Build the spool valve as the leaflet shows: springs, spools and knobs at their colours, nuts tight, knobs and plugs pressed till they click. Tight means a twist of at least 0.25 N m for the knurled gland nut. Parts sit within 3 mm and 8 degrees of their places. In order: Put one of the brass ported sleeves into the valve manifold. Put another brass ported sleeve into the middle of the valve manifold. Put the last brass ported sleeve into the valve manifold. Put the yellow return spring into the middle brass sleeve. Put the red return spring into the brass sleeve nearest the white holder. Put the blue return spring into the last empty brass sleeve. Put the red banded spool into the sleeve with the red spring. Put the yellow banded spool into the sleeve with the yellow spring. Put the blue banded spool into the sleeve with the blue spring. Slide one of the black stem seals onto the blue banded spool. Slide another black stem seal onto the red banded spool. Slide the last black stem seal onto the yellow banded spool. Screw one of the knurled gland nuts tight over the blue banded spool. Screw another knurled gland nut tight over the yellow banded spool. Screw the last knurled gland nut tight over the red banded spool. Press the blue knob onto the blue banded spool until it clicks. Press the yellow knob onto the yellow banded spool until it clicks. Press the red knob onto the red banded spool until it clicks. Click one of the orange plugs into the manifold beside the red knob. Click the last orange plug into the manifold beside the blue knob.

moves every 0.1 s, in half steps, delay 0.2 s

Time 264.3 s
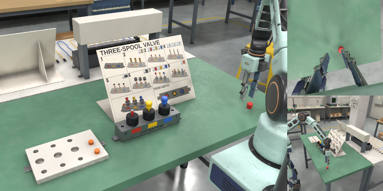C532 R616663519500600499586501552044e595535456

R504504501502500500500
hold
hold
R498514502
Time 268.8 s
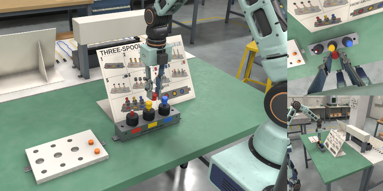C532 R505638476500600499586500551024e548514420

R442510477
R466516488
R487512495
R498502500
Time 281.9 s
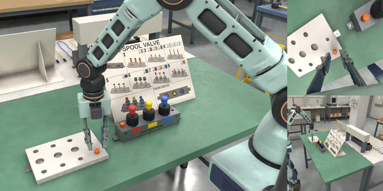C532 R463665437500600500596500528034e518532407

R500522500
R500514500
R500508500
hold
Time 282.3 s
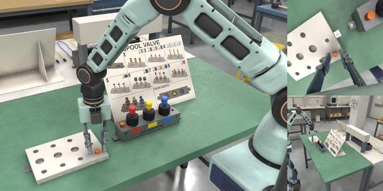C532 R463670437500600500596500528034e516535408

hold
R500500500500500500466
hold
hold
R500502500
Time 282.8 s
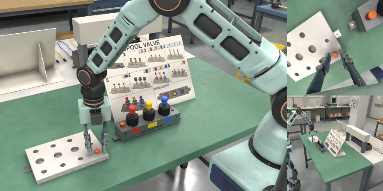C532 R463671437500600500596500528034e515536408

hold
hold
hold
hold
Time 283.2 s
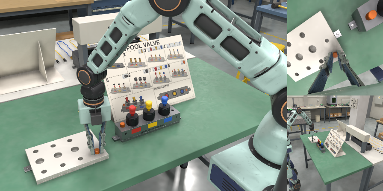C532 R463671437500600500596500528017e515536408

R500482500
R502462500
R507438506500494500500
R517428514500486500500
R534428530500474498500
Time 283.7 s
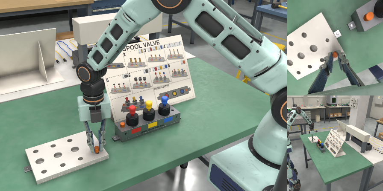C532 R463667438500600500596500528017e517533407

R554440545500460498500
R566446555498450500500
R573450559498446500500
R574450562500444498500
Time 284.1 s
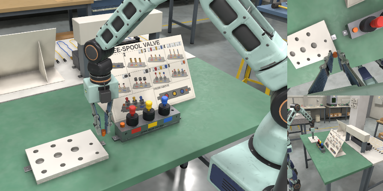C532 R470652444500600501589500546017e527523409

R575452560500444498500
R576458562500442498500
R578466564500440498500
R578478566500440498500
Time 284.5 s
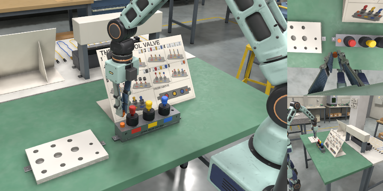C532 R486641456499600500563501578017e541516416

R581490567500438498500
R583498568500438500500
R583498570500436500500
R583498570502436498500
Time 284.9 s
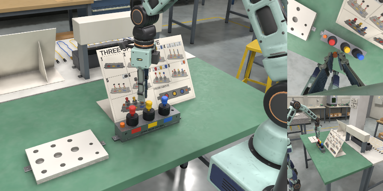C532 R505636472500600499516501599017e556512424

R581504567502438498500
R576516562500442498500
R566532554500450500500
R545556539502466500500e507526541
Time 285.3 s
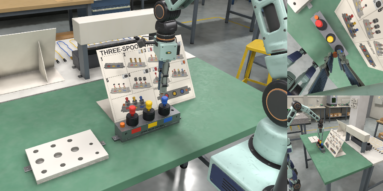C532 R521636486500600500474500597017e563513429

R522576519502482500500
R507572506502492498500
R502556502
R500530500
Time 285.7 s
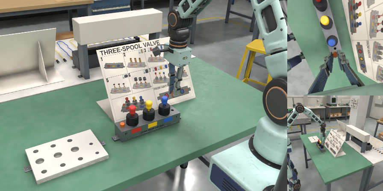C532 R532647494500600499450501586017e566519439

hold
hold
hold
R498512498498500502500
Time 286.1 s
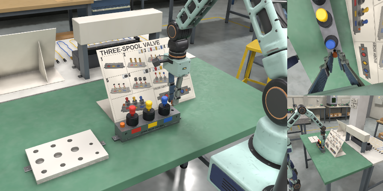C532 R532655494500600500449500586017e564522442

R498526498
R500528500500500502500
R500522500
R498520498
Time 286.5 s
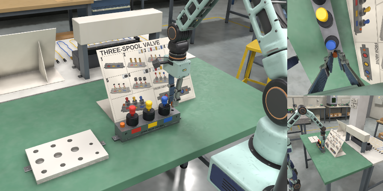C532 R532658494500600499449501586017e564523443

R498520500
R500522500
R500524500
R500522500
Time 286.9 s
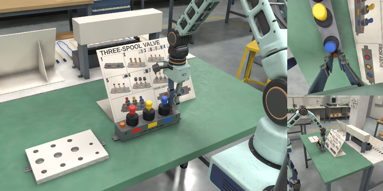C532 R532661494499600499449500586017e563525445

hold
R500514500
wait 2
R500510500
R500504500
R500500500
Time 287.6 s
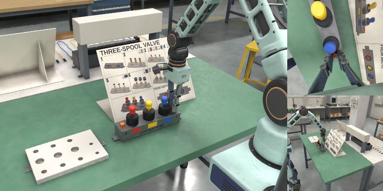C532 R532663494499600499449500586017e563526446

R500494500
hold
hold
hold
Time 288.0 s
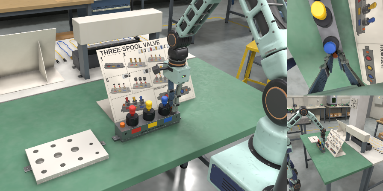C532 R532663494499600499449500586017e563526446

R500496500500500500511
hold
hold
hold
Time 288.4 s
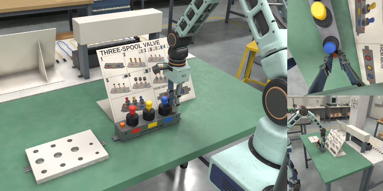C532 R532662494499600499449500586028e563526446

hold
hold
R500486500
R500468498
R501448496
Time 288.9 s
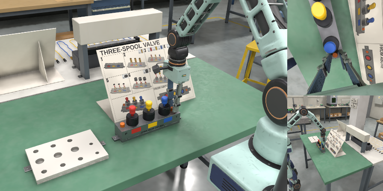C532 R532662494499600499449500586028e563526446

R504434493
R513430478
R522432464498500500540
R531442452498500500540
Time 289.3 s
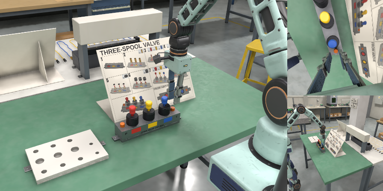C532 R532650493499600499449500586028e566520440

R532448446500500500540
R529460451500500500540
R520472465498500500540
R510488484498500500540
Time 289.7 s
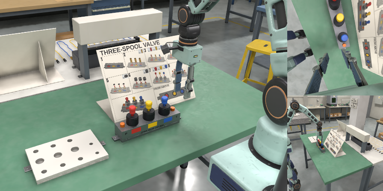C532 R539637482499600500449499586055e572510427

R503498497498500500540
R500500500498500500540
R500500500498500500534
hold
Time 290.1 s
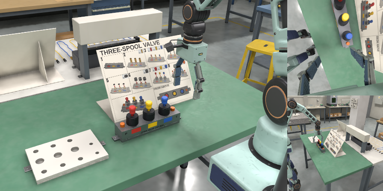C532 R541635479499600499449500586111e574507422

hold
hold
hold
hold
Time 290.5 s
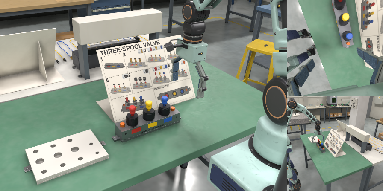C532 R541635479499600499449501586138e574507422

hold
hold
hold
hold
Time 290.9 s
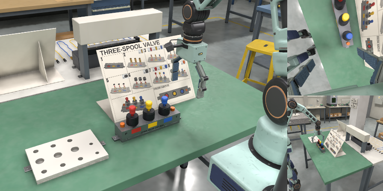C532 R541635479499600499449501586138e574507422

hold
hold
hold
hold
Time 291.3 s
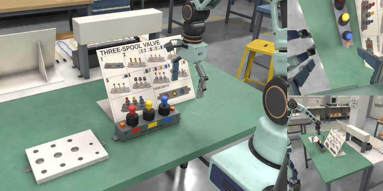C532 R541635479499600499449501586138e574507422

done
